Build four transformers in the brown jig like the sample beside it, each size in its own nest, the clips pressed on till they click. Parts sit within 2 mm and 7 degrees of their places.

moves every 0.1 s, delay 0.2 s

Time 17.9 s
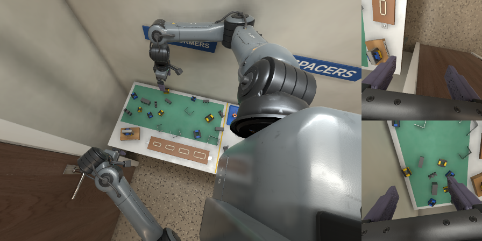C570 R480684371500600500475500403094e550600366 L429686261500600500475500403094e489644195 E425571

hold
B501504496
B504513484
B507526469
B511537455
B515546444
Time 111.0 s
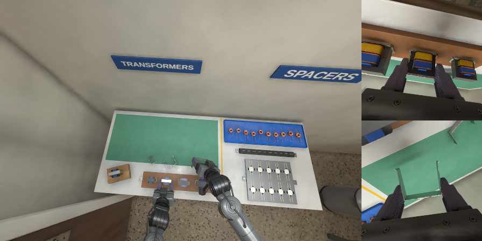C569 R527706275478582553406467511067e582638167 L482721248505577564400500507050e413642182 E500569

R507489478524504489500 L500510502
R507490475523504488500 L499505501
R507491471522504487500 L499500500
R505493469521503487500 L499497500
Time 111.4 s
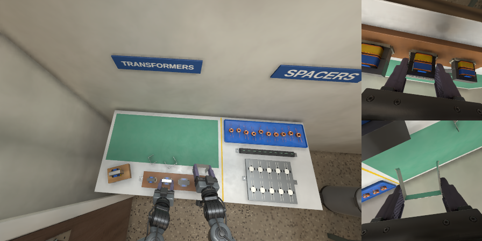C569 R528701266492555583403476506067e579632156 L483722249505576565400500507050e414642182 E500569

R503496470519503488500 L500495499
R501502476514502490500 L500495500500500500500
R499506484510501493500
R500504493
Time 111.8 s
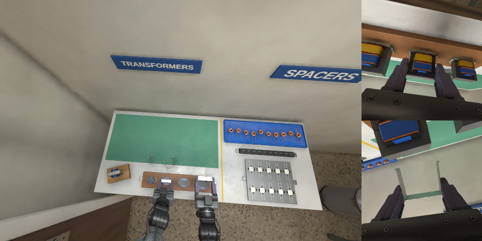C569 R531702257503530595400492505067e573632154 L482725252504577563400500507050e413646184 E500569

R500501498501500499500 L500499500
hold
hold
R500503500 L500501500
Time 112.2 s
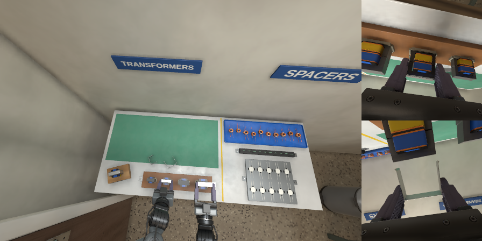C569 R531699247507517598400500507067e568629151 L482721248505577563400500507050e413642181 E500569

R500506500 L500502500
R500507500 L500503500
R500507500
R500510500 L500502500
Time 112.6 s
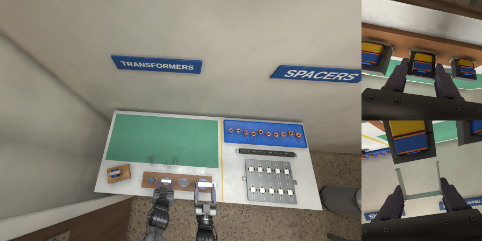C569 R531704251506517598400500506067e568633155 L482725252504577563400500507050e413646184 E500569

R500513500 L500503500
R500514501
R500514501
R500514500
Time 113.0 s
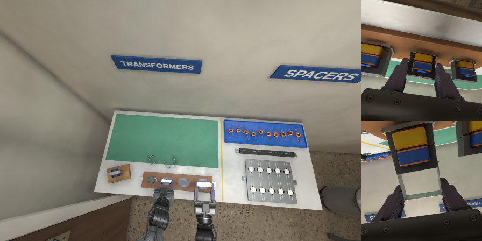C569 R531705247507517598400500507067e565631153 L482722249505577564400500507050e413642182 E500569

R500514500
R500514500
R500514500
R500511500
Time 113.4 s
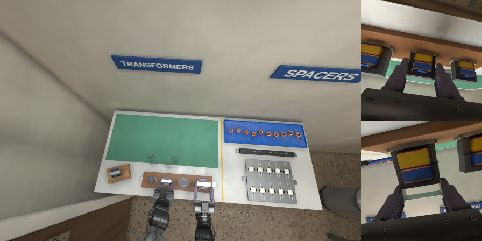C569 R531711248507517598400500507067e562633156 L482722248505577564400500507050e413642182 E500569

R500508501
R500507501
R500508501
R499508502
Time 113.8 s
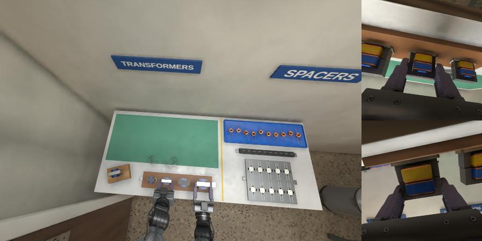C569 R531716248507517598400500507067e559635159 L482722248505577564400500507050e413642182 E500569

R499507501
R499504501
R499501500
R499498500
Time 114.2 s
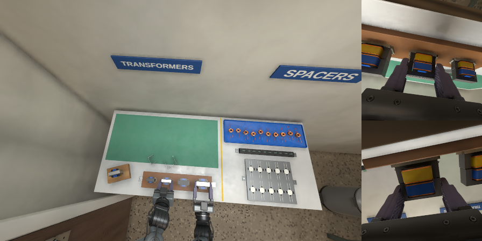C569 R531720251506515599400500506067e558640163 L482726252504577564400500506050e414646184 E500569

R499496500
hold
R499496499
hold
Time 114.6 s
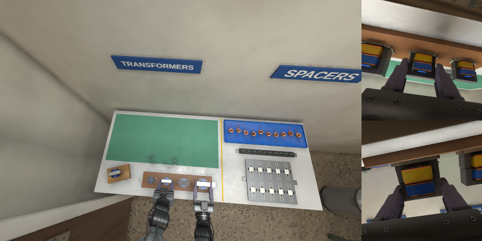C569 R531716248507518598400500507067e559635158 L483722248505577564400500507050e413642181 E500569

hold
R499500499 L499501499
R499502499 L499500500
R499503499
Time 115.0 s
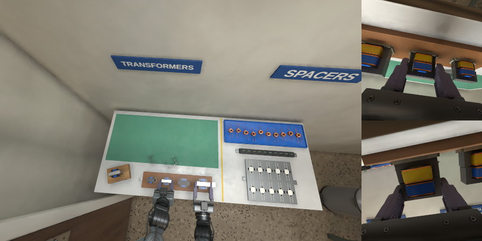C569 R531715248507518598400500507067e559635158 L483722248505577564400500507050e413642181 E500569

R499502499500500500514 L500500499500500500514
R499502499500500500500
hold
R499502500
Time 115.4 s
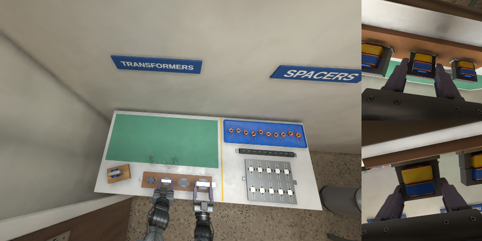C569 R531720251506517598400500507067e559639163 L482726252504577563400500507050e413646184 E500569

hold
hold
R501498500 L500498500
R500483500 L499483500
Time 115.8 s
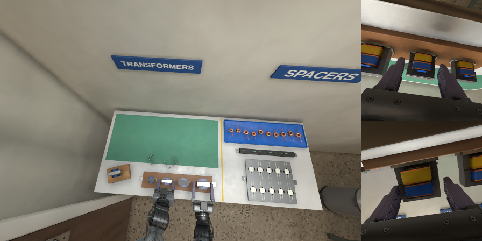C569 R530717247507517598400500507081e558635159 L482722248505577564400500507064e413642181 E500569

R499469500499500500500 L499469501499498499500e492496497
R494474503494498498500 L498470502495490491500e492496497
R486486510488496496500 L495478507491480484503e492496495
R477495516485495496500 L489486515489474480500
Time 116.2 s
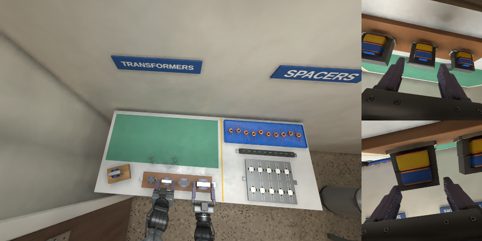C569 R530709248507518598400500507081e563633155 L482715248505577563400501506064e411641181 E500569

R472502517484494496500 L484493521488471479500
R470507518484493496500 L481500523487470480500
R470509519484492496500e496512515 L482504524487469481500
R471510519484491496500 L483507524487468482500
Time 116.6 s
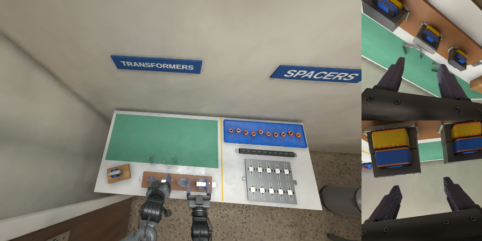C569 R523710256502535594400506500081e568636158 L479712256506584554407524473064e408643182 E500569

R472511518485491496500 L484509524487468483500
R471512517485491497500 L483511522486468484500
R471514516484490498500 L482513521486467486500
R473514517485490499500 L483515521486466488500
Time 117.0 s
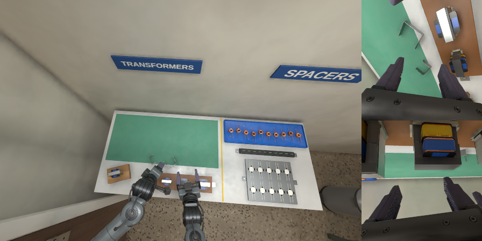C569 R508711262494559580402511484081e564637161 L470710265509592538445537425067e411639176 E500569

R473514516485489499500 L484517521485466489500
R474515514485489499500 L486518518485466490500
R477515513486489500500 L489518514486466492500
R483514508488490500500 L493516508487470495500
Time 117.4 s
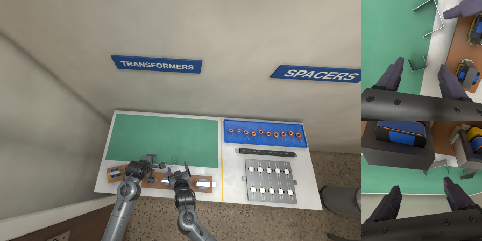C569 R495721272484576563407508465081e557646176 L462721277513597522499522403067e443648178 E500569

R490511504491492500500 L496513504490477496500
R495506501495495501500 L498508501494487498500
hold
hold
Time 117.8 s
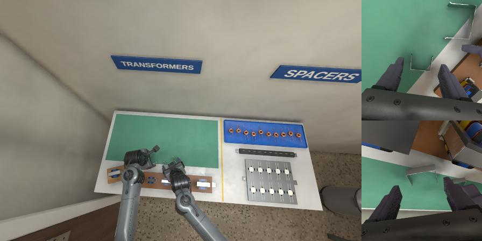C568 R488722273477585547412502453081e552646182 L460724278515598510539503408067e457646186 E500569

R500500500
L499501501
L499505500
L499510500e494501501
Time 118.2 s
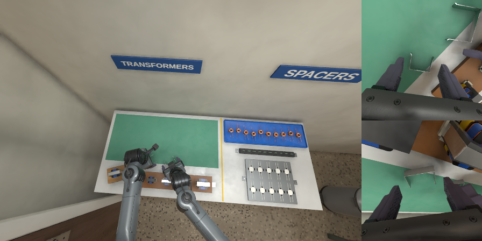C569 R487723273475586543413500450081e552646182 L459725278516598508546500411067e458646187 E500569

L500512500
R499500500 L499511500
L501508500
L501505500500500500460
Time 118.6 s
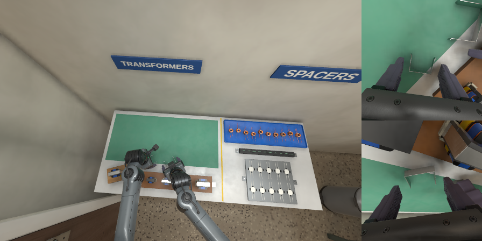C569 R487727276475586543413500450081e553650186 L459733281515598508546500411067e456650191 E500569

L499502500500500500460
L499500500500500500460
L500500500
hold
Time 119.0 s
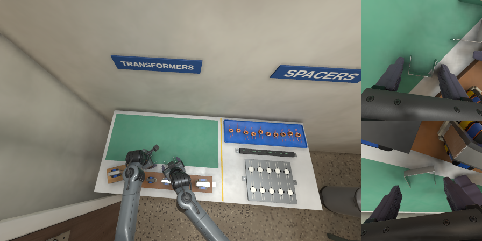C569 R487723273475586544413500450081e552646182 L459732278516598508546500411067e456647189 E500569

L500500500500500500460
L500500500500500500460
L500500500500500500490
L500499500500500500490
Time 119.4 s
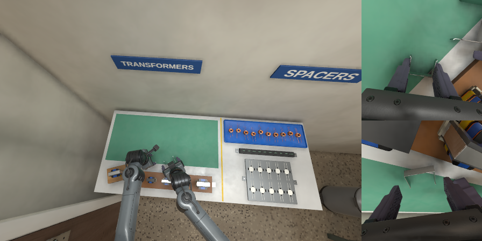C569 R487723273475586544413500450081e552646182 L459732278516598508546500411044e456647189 E500569

L500494500500500500490
L500488500502501501500
L500485501508510502500e491497483
L500484500515519503500e485495474
L499483497520523505500e478492466
